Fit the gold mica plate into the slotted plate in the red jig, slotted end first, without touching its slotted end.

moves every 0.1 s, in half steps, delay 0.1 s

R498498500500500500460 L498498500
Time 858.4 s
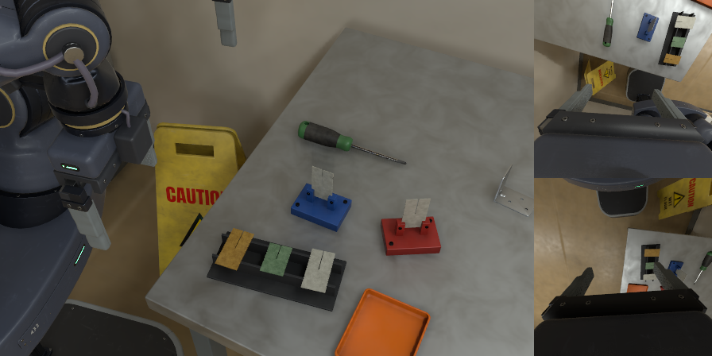C549 R455629356500600500529500596110e383571325 L486627436500600500471499404110e411574457

R502504502502496498460
R508510505503488492460
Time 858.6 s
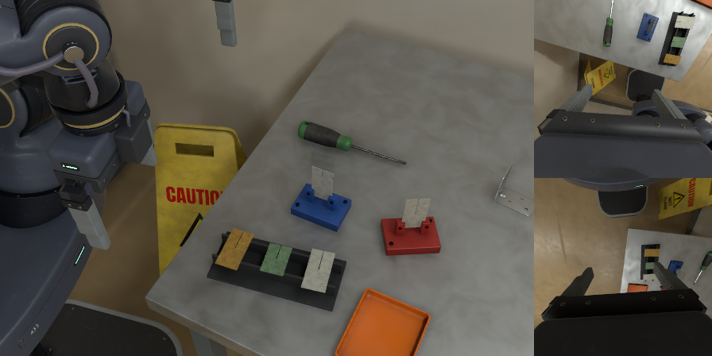C549 R456629356500600500529500596110e383571325 L486627436500600499471499404110e411574457

R511516509505480488500
R515522511507472484460
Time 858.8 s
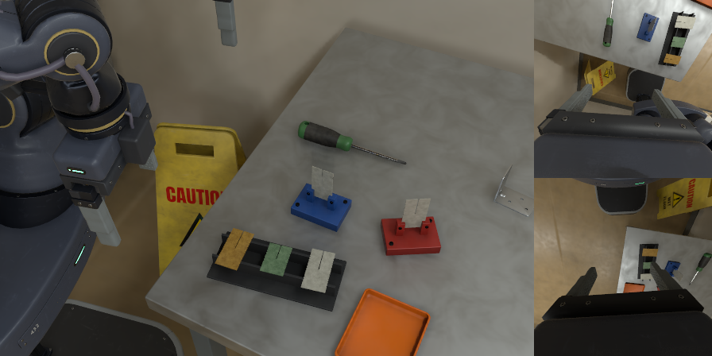C549 R457631357503600502523498597090e383571325 L486627436500600499471499404110e411574457

R517528511509470483473
R515528509509470483500
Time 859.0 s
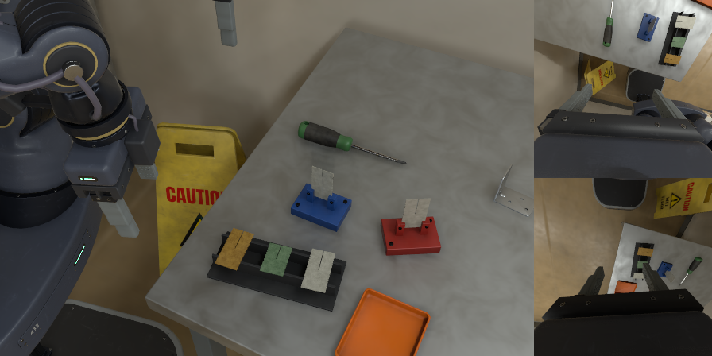C549 R459634358509599505512494599063e382571324 L486627436500600499471499404110e411574457

R513528509507470482500
R513530511507468482500
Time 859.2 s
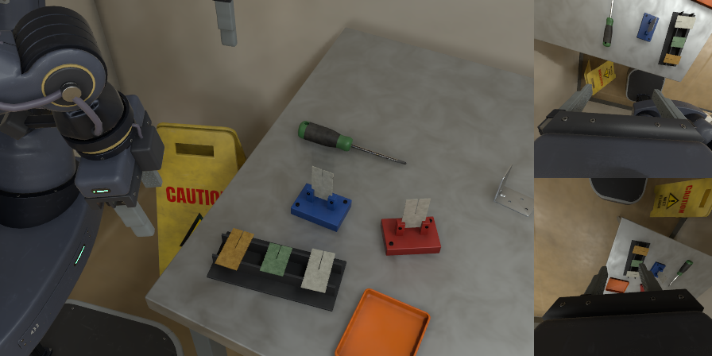C549 R461637359514599510500490600056e381572322 L486627436500600499471499404110e411574457

R513532509509470483500
R513532509509470483500
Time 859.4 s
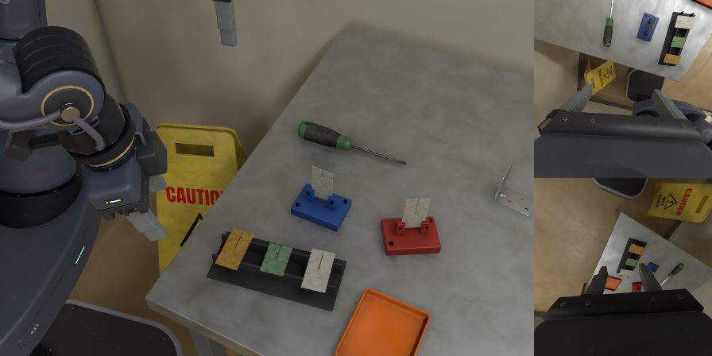C549 R463640360519597515488488598056e381572321 L486627436500600499471499404110e411574457

R511532509509470483500
R511534509509468483500
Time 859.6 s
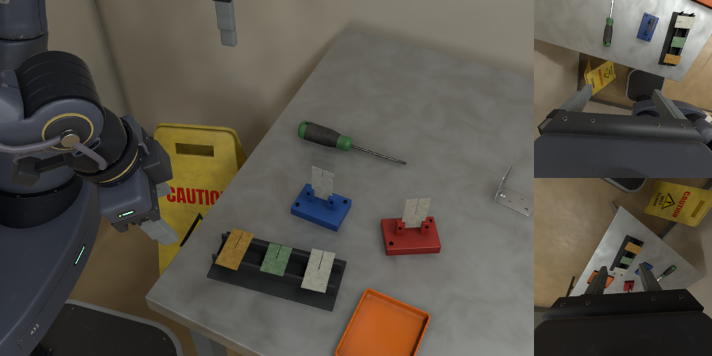C549 R464644361523595520476485596056e380572319 L486627436500600499471499404110e411574457

R510534507507468482500
R509534509507470482500
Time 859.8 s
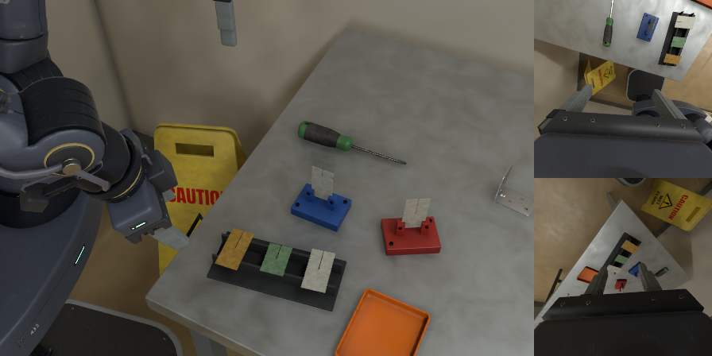C549 R466648362526593526463484592056e380572318 L486627436500600499471499404110e411574457

R509534509509470483500
R511536509509470483500
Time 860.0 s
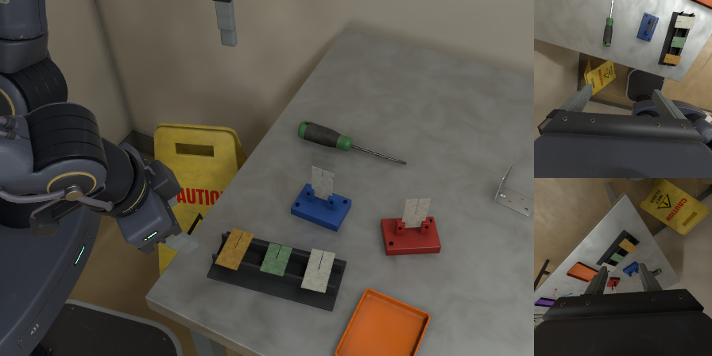C549 R467652363529590532452485586056e381573317 L486627436500600499471499404110e411574457

R511536509507470482500
R509536509507470482500
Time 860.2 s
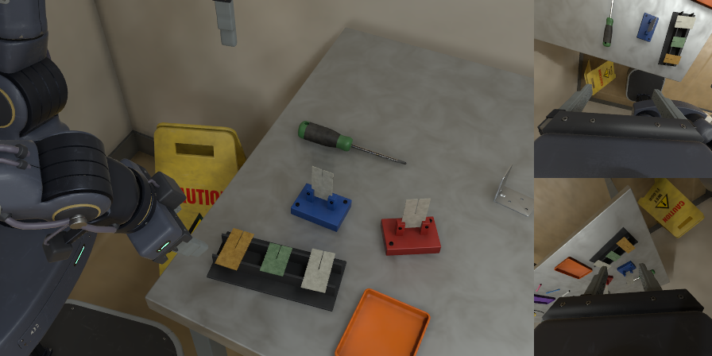C549 R469656364531587538442485580056e383573315 L486627436500600499471499404110e411574457

R507538509509470483500
R509542509509468483500
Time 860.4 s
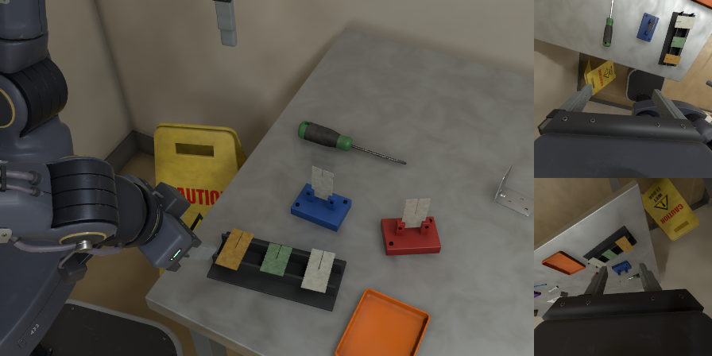C549 R470660365531584544432487572056e386574313 L486627436500600499471499404110e411574457

R511542511507468482500
R509544513507468482500
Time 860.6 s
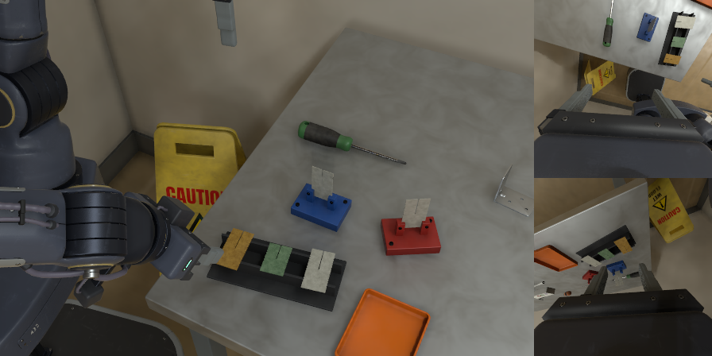C549 R471665366531580551423490563056e390576311 L486627436500600499471499404110e411574457

R509546513509468483500
R509548513509470483500
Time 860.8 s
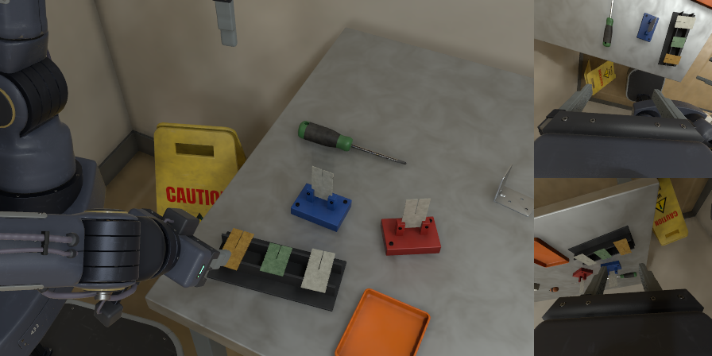C549 R472670368529577557416493553056e395579307 L486627436500600499471499404110e411574457

R509548513507474484500
R507550515505480488500
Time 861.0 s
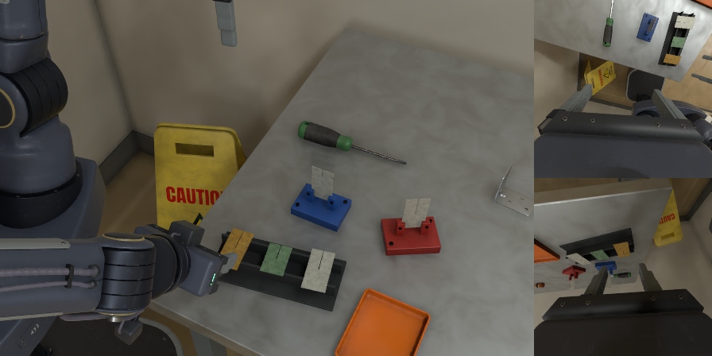C549 R474675369528573562410497544056e401584303 L486627436500600499471499404110e411574457

R507542513505488492500
R505534512
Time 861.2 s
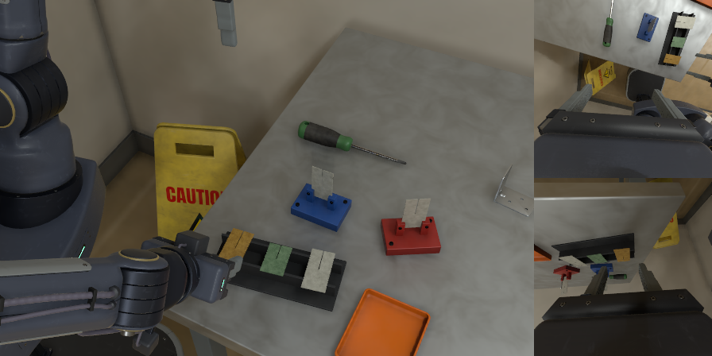C549 R475681371526571565407499538056e407589299 L486627436500600499471499404110e411574457

R501526508
R500514506
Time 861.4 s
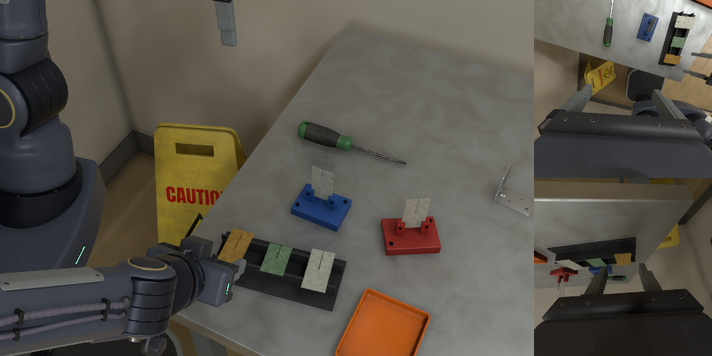C549 R475684372526571566407500537056e411593297 L486627436500600499471499404110e411574457

R500506502
hold
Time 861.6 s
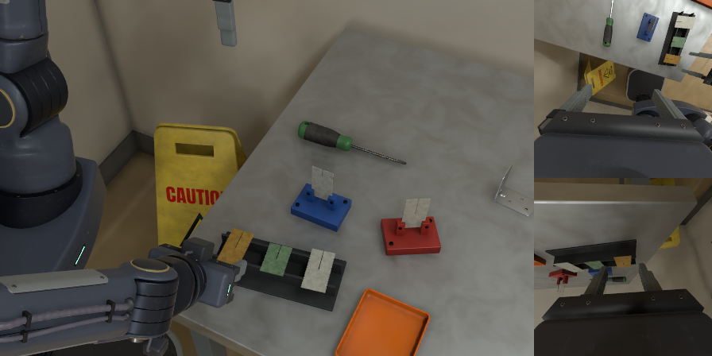C549 R476686373526571566407500537056e412594297 L486627436500600499471499404110e411574457

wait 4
R496496500
hold
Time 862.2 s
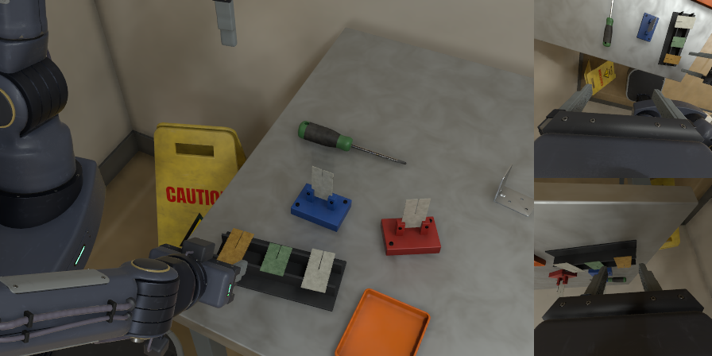C549 R476686373526571566407500537056e413594297 L486627436500600499471499404110e411574457

R496498500
hold
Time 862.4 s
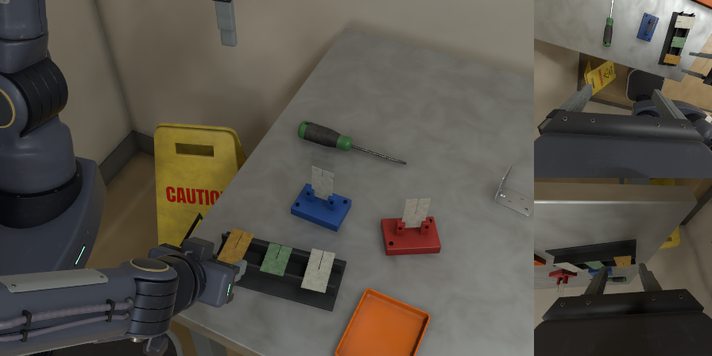C549 R475685373526571566407500537056e412594297 L486627436500600499471499404110e411574457

hold
R500510504
R501522508498498500491
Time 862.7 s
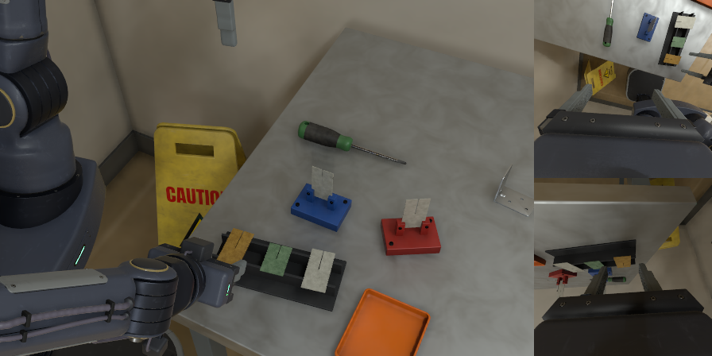C549 R475686372526571566407500537056e412594297 L486627436500600499471499404110e411574457

R503526510
R503526510
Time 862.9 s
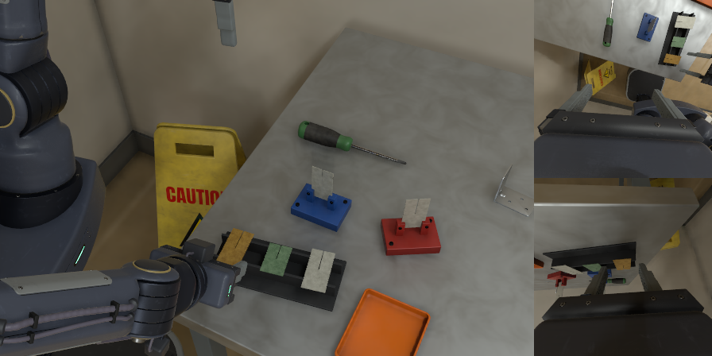C549 R476688373525571566407500536056e414595297 L486627436500600499471499404110e411574457

R501522508
R500514506
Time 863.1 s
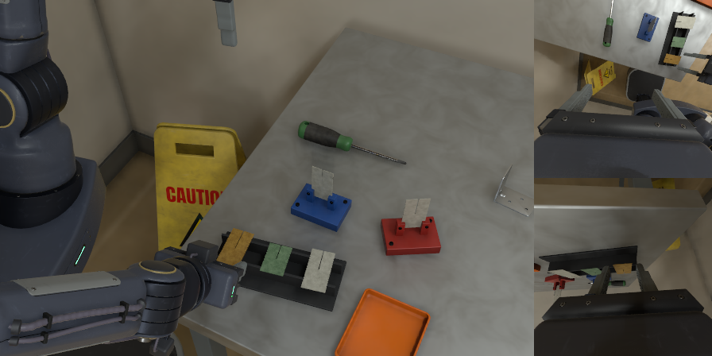C549 R476691375525571565407500536047e417597298 L486627436500600499471499404110e411574457

R500508504
hold
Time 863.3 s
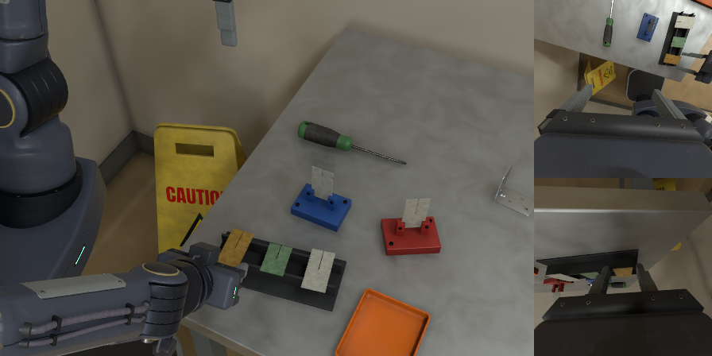C549 R476693375525571565407500536047e418599298 L486627436500600499471499404110e411574457

hold
R498498500500500500460
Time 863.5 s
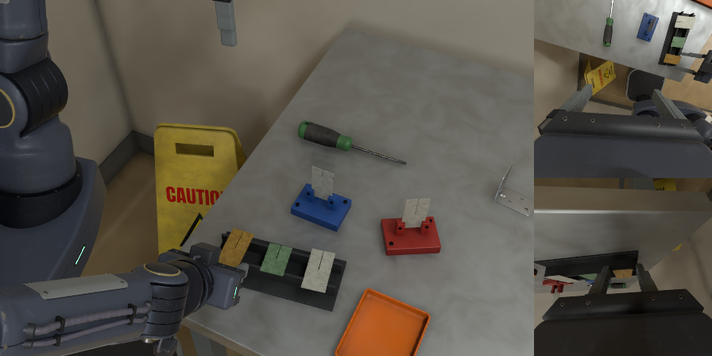C549 R476693376525571565407500536047e419599298 L486627436500600499471499404110e411574457

R498498500500500500460
R498498500500500500460
hold
R498500498500500500460
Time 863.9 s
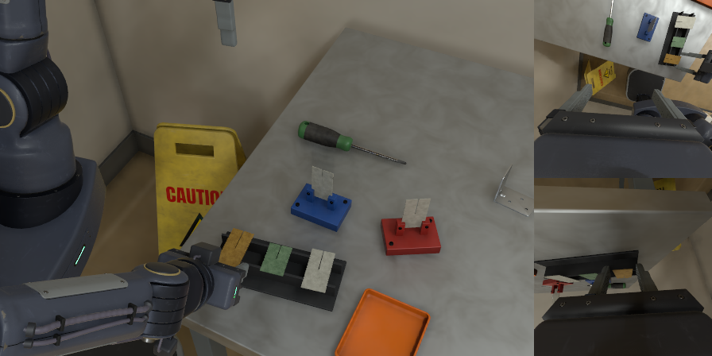C549 R477693376525571565407500536040e419599298 L486627436500600499471499404110e411574457

hold
hold
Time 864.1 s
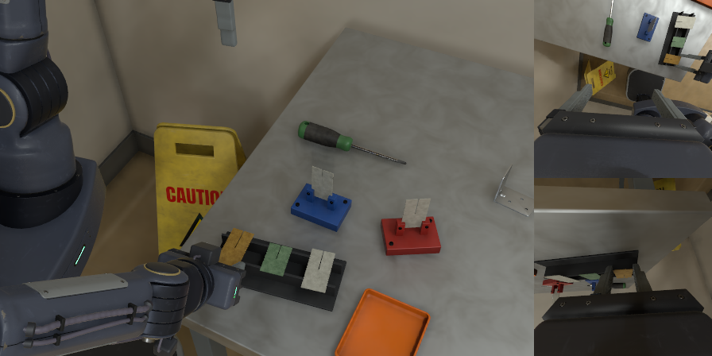C549 R477693376525571565407500536035e419599298 L486627436500600499471499404110e411574457

R498498500
R498494500
R498484500
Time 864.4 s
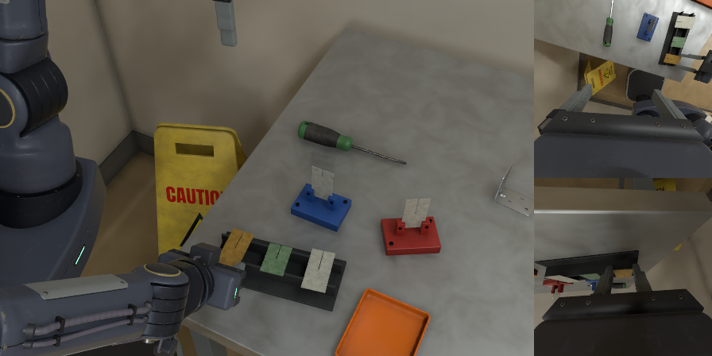C549 R477693376525571565407500536035e419599298 L486627436500600499471499404110e411574457

R496474500e485480509
R496460500e479472513
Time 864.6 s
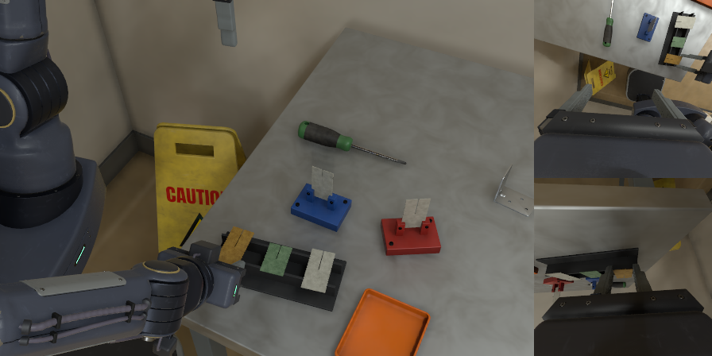C549 R477691375525571565407500536035e418598298 L486627436500600499471499404110e411574457

R498454500e473470514
R500456500e475474512
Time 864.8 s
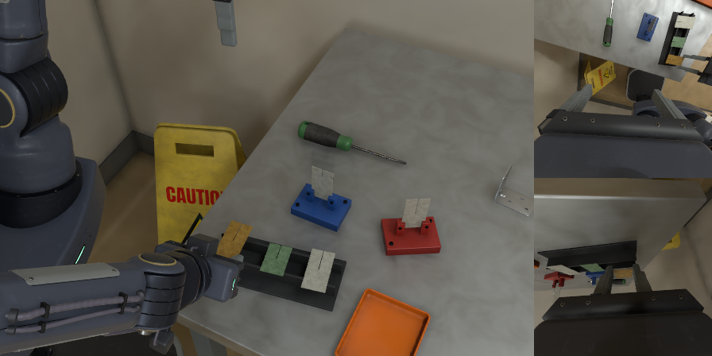C549 R476687375525571565407500536035e416595299 L486627436500600499471499404110e411574457

R498466502e481482509
R498480500e490490503
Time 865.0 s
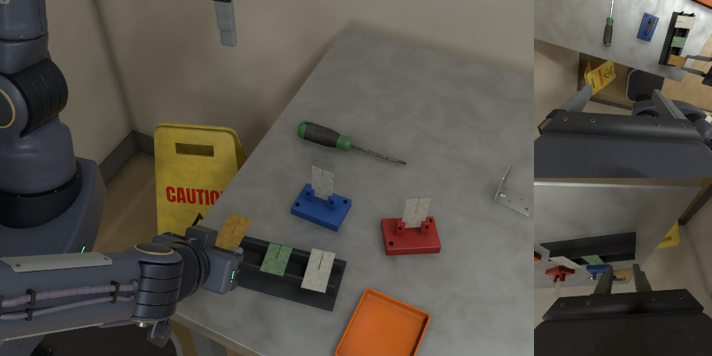C549 R477682376525571565407500536035e413592301 L486627436500600499471499404110e411575457

Re498498500
R498498500
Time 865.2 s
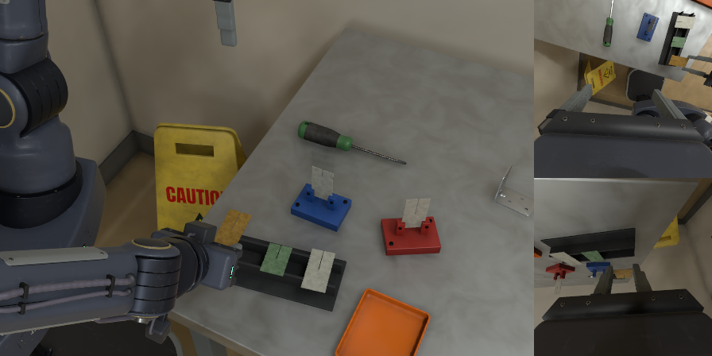C549 R476681376525571565407500536035e411591301 L486627436500600499471499404110e411575457

hold
R498496500500500498500
R500482500494494496500
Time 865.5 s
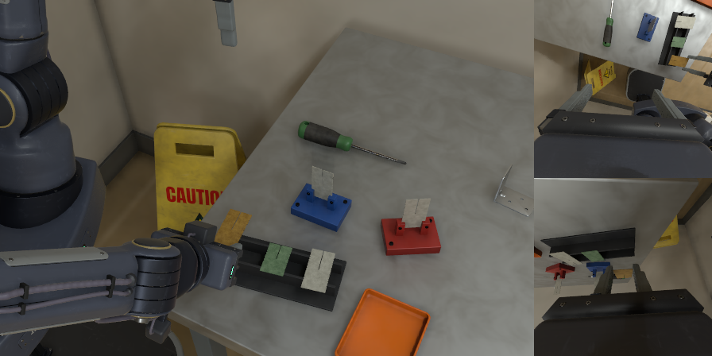C549 R476681376525571565407500536035e411591301 L486627436500600499471499404110e411574457

R504468500489488491500
R512458503483482487500
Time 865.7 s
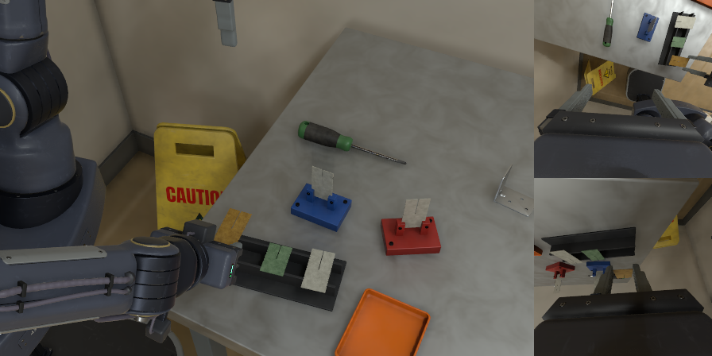C549 R477680376525572565406502534035e411590302 L486627436500600500471499404110e411574457

R518452503477478484500
R524454504475476484500
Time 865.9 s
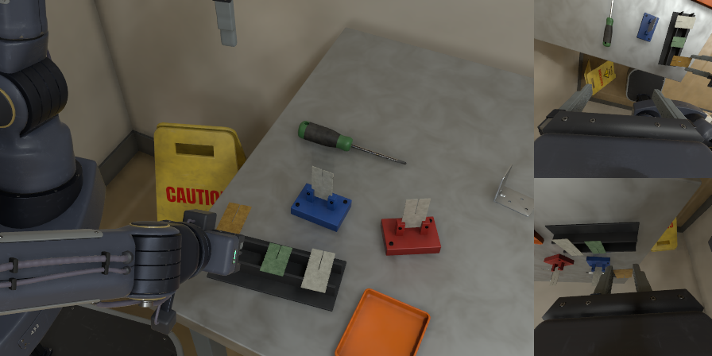C549 R478675376524575562404508528035e409587305 L486627436500600500471499404110e411574457

R528460506475476484500
R534464506477476484500
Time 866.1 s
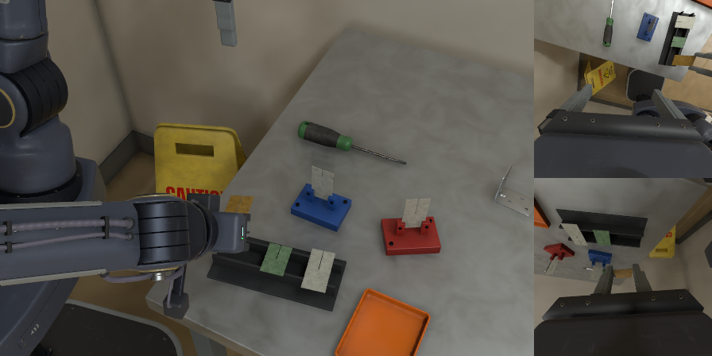C549 R481670376524579557403516518035e408585309 L486627436500600500471499404110e411574457

R536466506477476482500
R538472507477476482500
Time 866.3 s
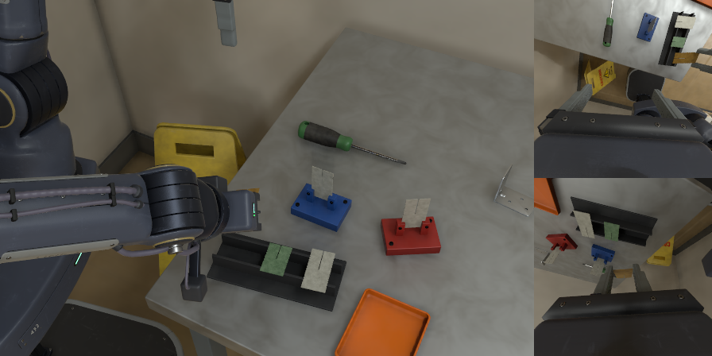C549 R484666377523582552403523507035e409584313 L486627436500600500471499404110e411574457

R539472509475476482500
R540474507475476482500
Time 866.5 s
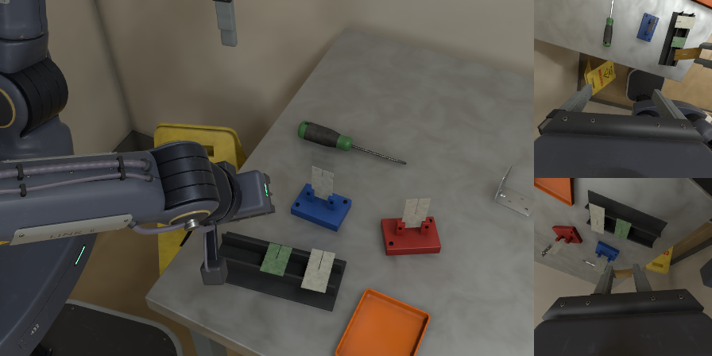C549 R489663378524585547405529496035e410584316 L486627436500600500471499404110e411574457

R542474507477476482500
R544478507477476482500
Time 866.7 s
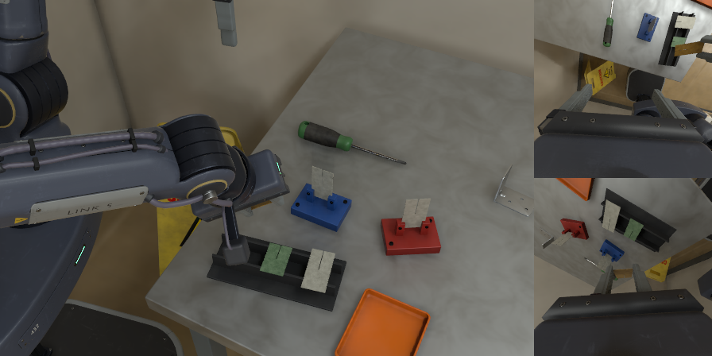C549 R493661379526587541407534484035e412584320 L486627436500600500471499404110e411574457

R543480509477478482500
R543480509475476482500
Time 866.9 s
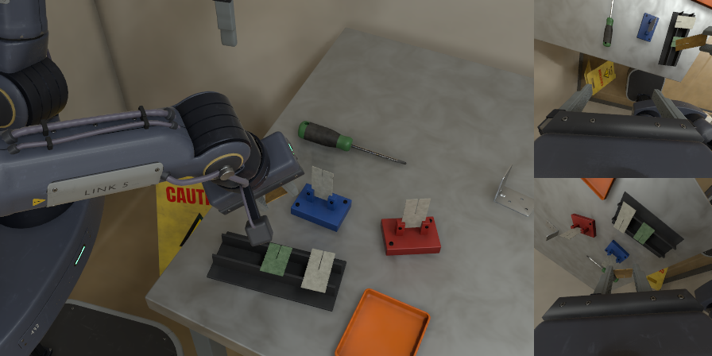C549 R498658380527589536412538473035e415586323 L486627436500600500471499404110e411574457

R544482507475476484500
R546484507477476482500
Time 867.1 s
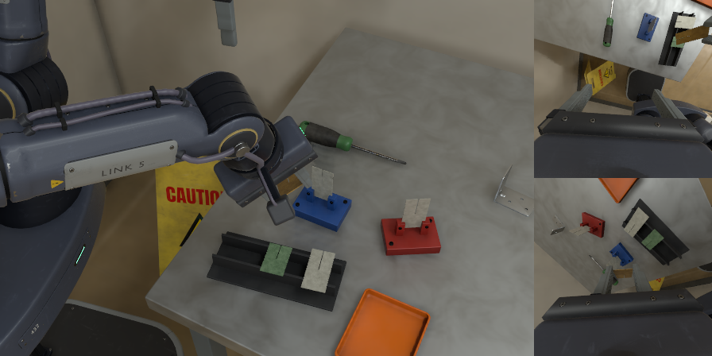C549 R503656381530590530417541461035e418587327 L486627436500600500471499404110e411574457

R545486509477476482500
R545486509475476482500 L496498498
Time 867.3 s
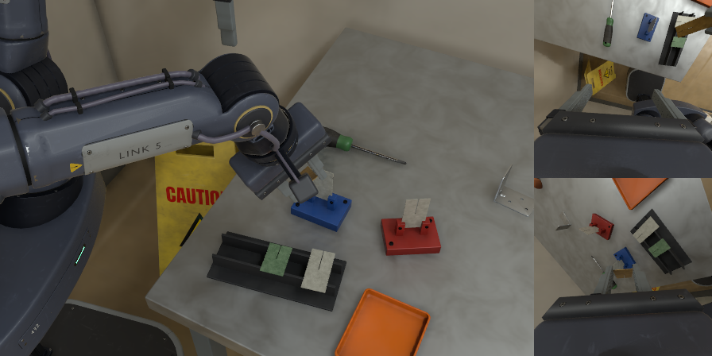C549 R508655382533591525424542450035e420589330 L486627436500600499471499404110e411574457

R543486509477478482500
R544488507477476482500
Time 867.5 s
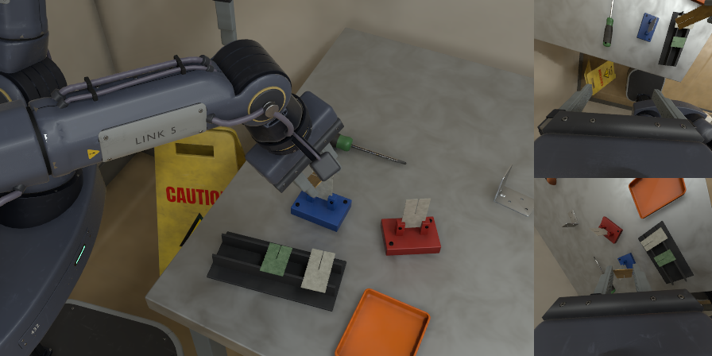C549 R514653383537591520432541440035e423591334 L486627436500600499471499404110e410574457

R546490507475476482500
R546490507477476482500
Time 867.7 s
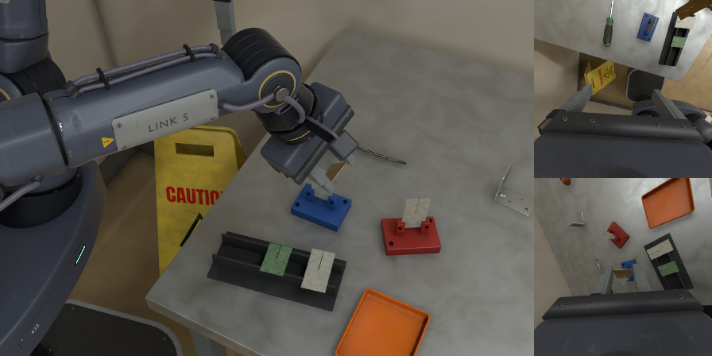C549 R519652384541590516440539430035e426593337 L486627436500600499471499404110e410574457

R545492509477476482500
R546494507477476482500
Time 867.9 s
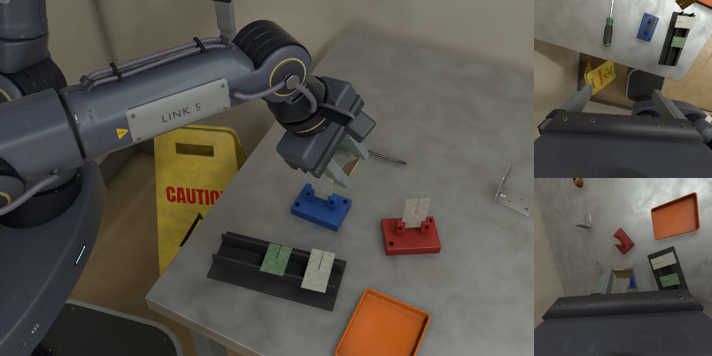C549 R524651385545589512449536422035e428596341 L486627436500600499471499404110e410574457

R544494507475476482500
R542496507477476482500
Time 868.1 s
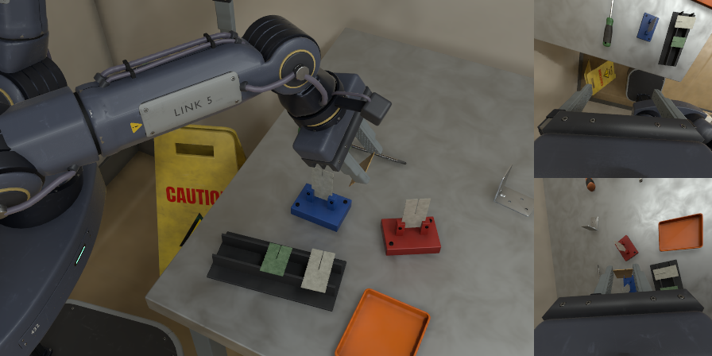C549 R529651386550586508459532415035e430599344 L486627436500600499471499404110e410574457

R541498509477476482500
R542500507477476482500
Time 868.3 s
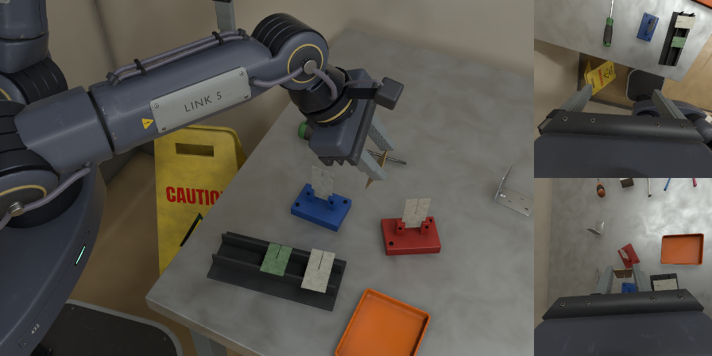C549 R534651387554584505469526409035e432602347 L486627436500600499471499404110e410574457

R540502507477476482500
R536506506475476482500
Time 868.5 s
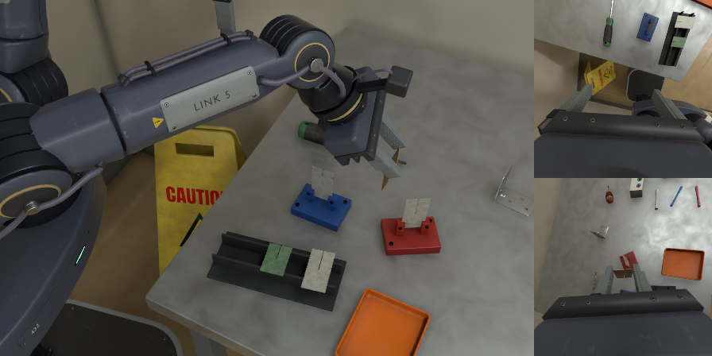C549 R539651388559581503479520404035e434605350 L486627436500600499471499404110e410574457

R532508506477478482500
R526510504481480485500
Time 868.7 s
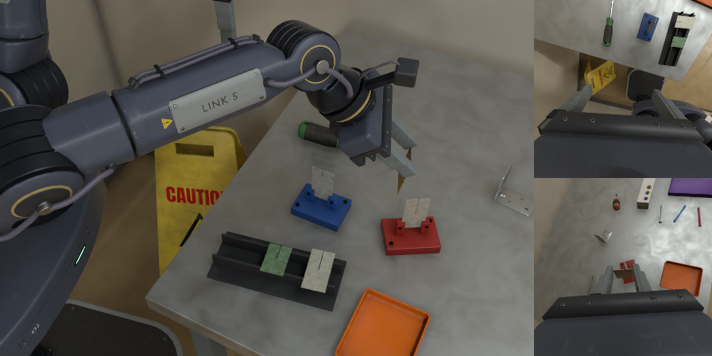C549 R543652389564577502489512401035e435608352 L486627436500600499471499404110e410574457

R518510501485484489500
R510510501490488493500
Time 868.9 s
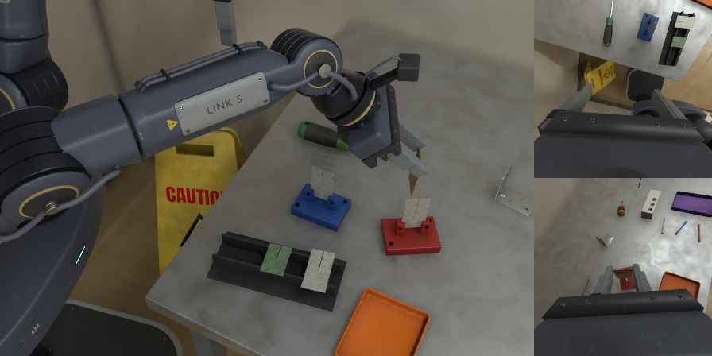C549 R546653390568573501497504400035e436609353 L486627436500600499471499404110e410574457

R506510500494492496500
R502510500
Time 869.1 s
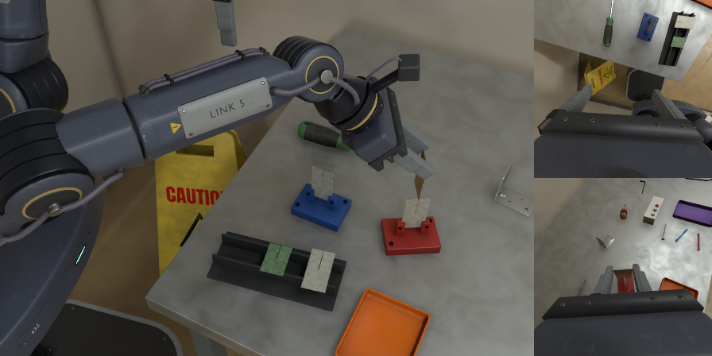C549 R548654390570572501502500400035e437610353 L486627436500600499471499404110e410574457

R498508500
R498504498
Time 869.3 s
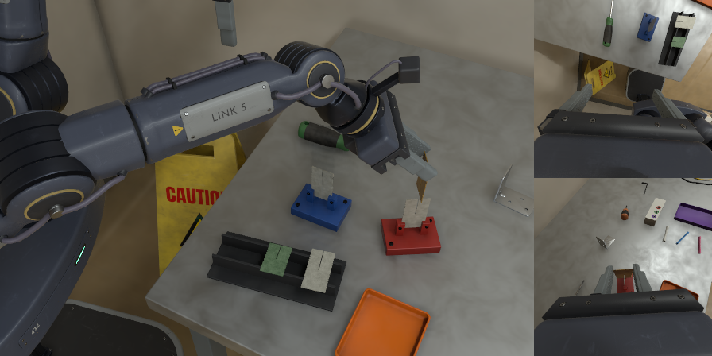C549 R548656390570571502503499400035e437611353 L486627436500600499471499404110e410574457

hold
hold
